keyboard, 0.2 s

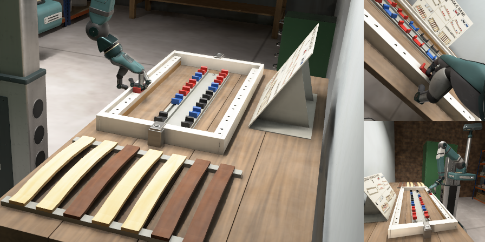R -120 620 1631, 3 100 0, 98 -3 -21, 20, tips 16 22 106, 18 70 103, 6 44 74. Base. Camera 649, 3 40 92, 100 -7 0

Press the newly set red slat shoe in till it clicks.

> z2 index -1 1 2
